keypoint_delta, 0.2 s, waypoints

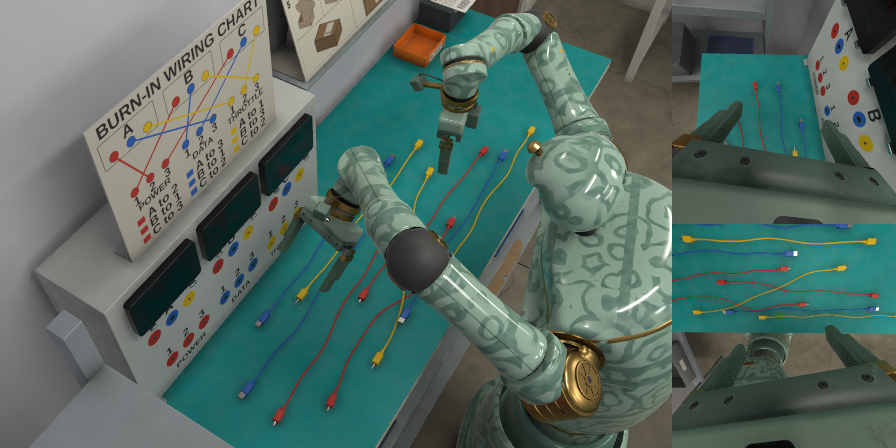R 232 1048 1025, 1 100 0, 32 0 95, 110. L -55 1105 775, -50 75 -45, -66 0 75, 110. Base. Camera 1369, 0 78 62, 100 0 0

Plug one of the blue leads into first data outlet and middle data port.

R503529498498500501498501501 L502529499501500501501501501 B500500500
